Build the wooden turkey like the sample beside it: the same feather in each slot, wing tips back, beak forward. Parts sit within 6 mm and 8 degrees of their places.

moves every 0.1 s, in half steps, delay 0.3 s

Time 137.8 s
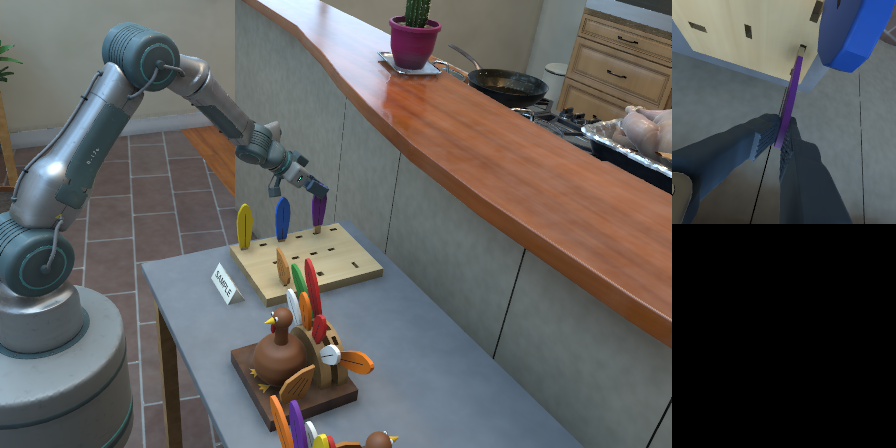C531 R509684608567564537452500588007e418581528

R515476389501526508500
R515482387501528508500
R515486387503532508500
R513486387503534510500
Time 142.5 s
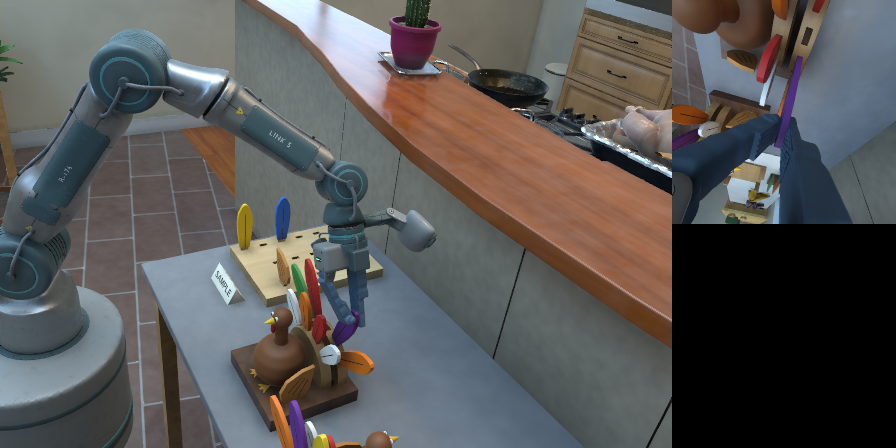C531 R525677465518592465588501548007e429573483

R498482498
R500454500
R498428506500498498500
R495408516500494498500
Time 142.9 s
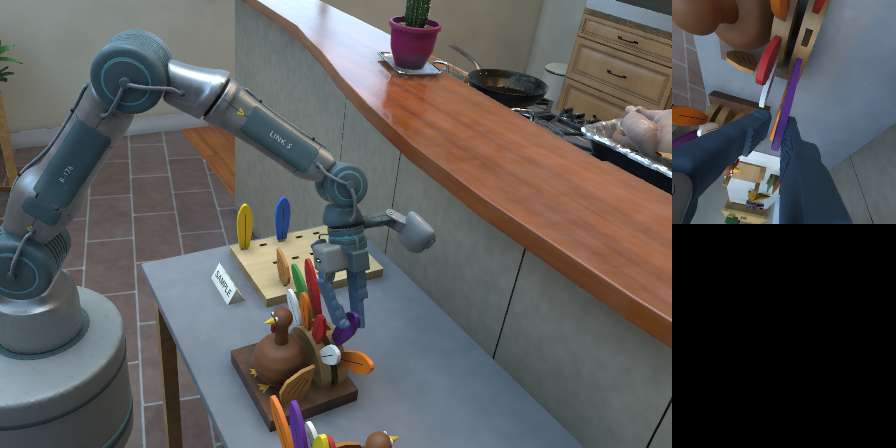C531 R525678465518592465588501548018e429573483

R481418537498486498500
R464448567498476496500
R450480588499470494500
R448498594499468494500
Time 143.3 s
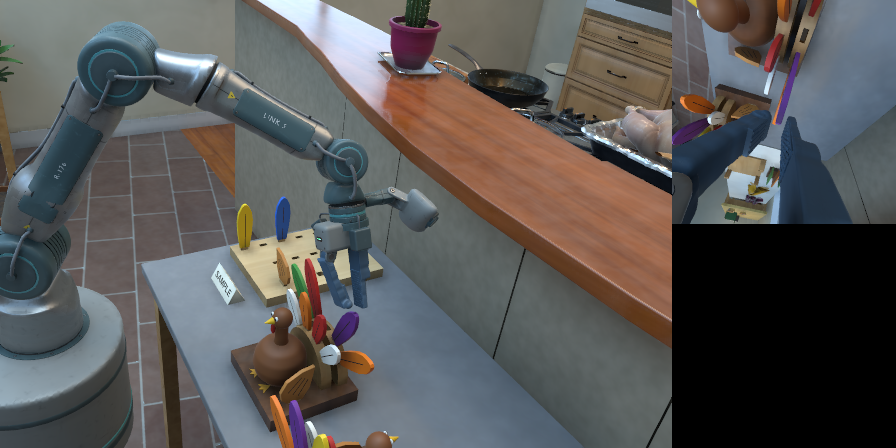C531 R525662467520592466586500551018e421569484

R448508594499466494500
R448514592499466494500
R448514592501464492500
R450514590501464492500
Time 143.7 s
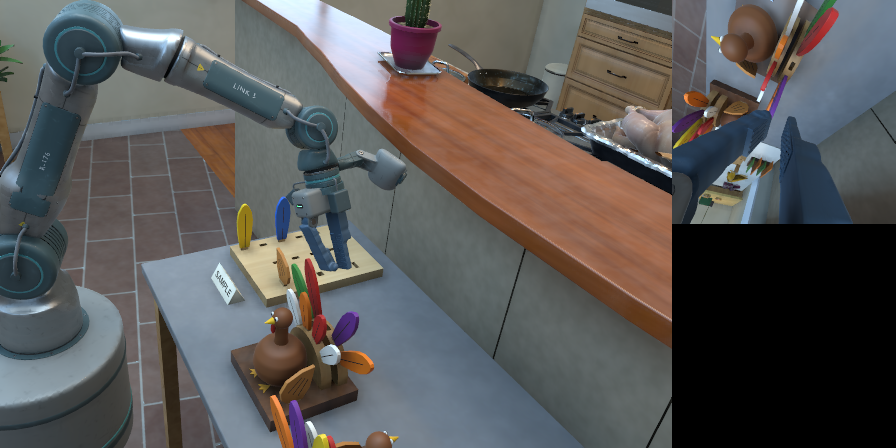C531 R516659484530590469574498567018e410564487

R450512588500464494500
R451514586499464494500
R453514586499464494500
R453514586500464494500
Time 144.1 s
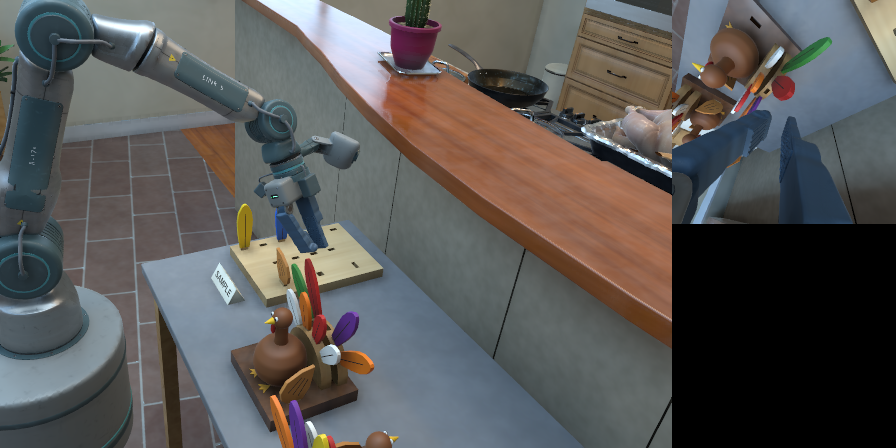C531 R504662506544587479551495586018e397561489

R453512584500464494500
R453512584500462494500
R451514586499462494500
R450514588499464492500
